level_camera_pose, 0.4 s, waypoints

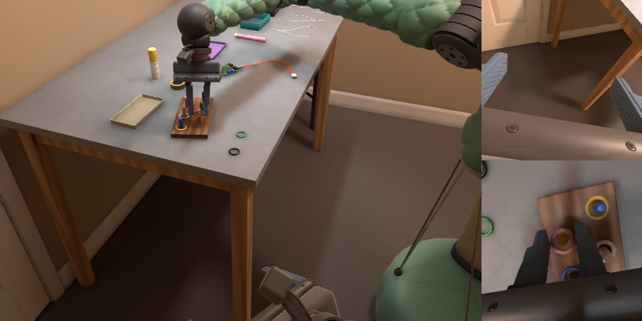R -107 538 889, -1 94 -34, -100 0 2, 28. L -9 450 292, -58 47 67, 76 2 65, 110. Camera 591, 0 62 79, 100 0 0
R473634472499594466400500502028 L498613323442547567576502565110

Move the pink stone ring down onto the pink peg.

R467628485497593465400500509022 L498613323442547567576503565110
